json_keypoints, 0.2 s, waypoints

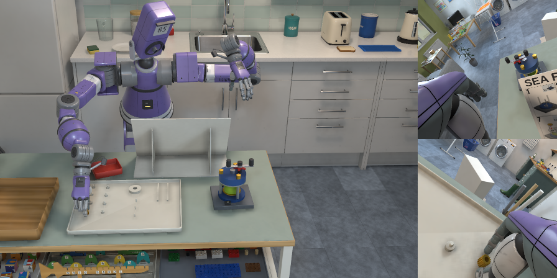R 723 -273 24, 0 0 -100, 99 -12 0, 14, tips 15 26 124, 15 67 126, 6 44 75, -10 40 66. L 362 385 330, 0 0 -100, -94 -34 0, 96, tips 15 12 123, 21 -106 124, 4 -106 125, -13 -107 122. Base. Camera 2340 -69 1169, -87 15 -47, 16 99 2
{"right": {"points": [723.7, -272.1, 143.6, 706.6, -270.6, 23.7, 740.4, -274.5, 23.6], "thumb": [14.9, 26.2, 124.2], "index": [15.1, 67.0, 125.7], "middle": [6.3, 43.6, 74.7], "ring": [-10.2, 40.3, 66.2]}, "left": {"points": [361.5, 385.1, 449.6, 307.5, 365.3, 329.4, 416.5, 405.1, 329.8], "thumb": [15.0, 12.0, 123.1], "index": [21.1, -105.7, 124.2], "middle": [4.0, -106.2, 125.3], "ring": [-12.6, -106.9, 121.5]}, "base": [0.0, 0.0, 0.000]}

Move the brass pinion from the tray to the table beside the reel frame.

{"right": {"points": [723.7, -272.1, 143.8, 710.4, -271.0, 23.9, 736.5, -274.1, 23.8], "thumb": [14.9, 31.2, 124.2], "index": [15.2, 61.0, 125.7], "middle": [6.2, 43.5, 74.7], "ring": [-10.2, 40.3, 65.5]}, "base": [-0.1, 0.0, 0.000]}
